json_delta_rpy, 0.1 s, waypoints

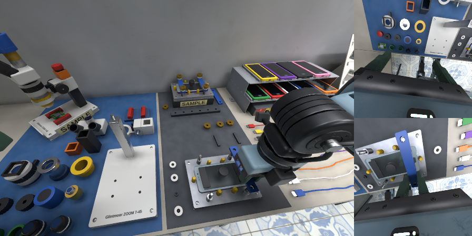R 348 -190 72, 1 0 -100, 10 -99 0, 21. L 335 300 264, 1 1 -100, 0 -100 -1, 110. Base. Camera 223 -2 414, 71 -2 -71, -3 -100 0

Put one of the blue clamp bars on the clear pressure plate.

{"right": {"position": {"x": 0.0, "y": 0.0, "z": -18.0}, "rotation": {"roll": 0.6, "pitch": 0.5, "yaw": 0.5}, "grip": 0.10}, "left": {"position": {"x": 0.4, "y": 0.5, "z": -0.1}, "rotation": {"roll": -0.5, "pitch": 0.5, "yaw": 0.0}}, "base": {"forward": -0.2, "left": -0.1, "turn_left": 0.0}}
